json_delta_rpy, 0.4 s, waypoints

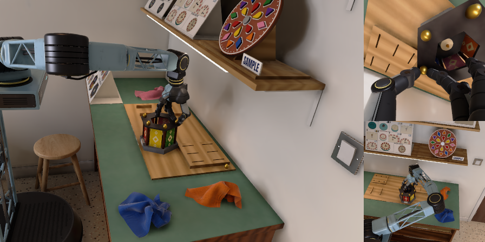R 737 -149 161, 16 10 -98, -53 85 0, 12, tips 0 -20 175, 30 95 177, 0 15 177, -30 95 176. Base. Camera 356 -1284 748, 30 84 -45, 95 -28 12

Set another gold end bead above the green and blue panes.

{"arm": {"position": {"x": 0.1, "y": -0.1, "z": 0.8}, "grip": 0.10, "thumb": {"thumb_x": 0.0, "thumb_y": -2.4, "thumb_z": 0.3}, "index": {"index_x": 0.0, "index_y": -0.1, "index_z": 0.1}, "middle": {"middle_x": 0.0, "middle_y": 1.0, "middle_z": 0.0}, "ring": {"ring_x": 0.0, "ring_y": -0.3, "ring_z": 0.1}}}
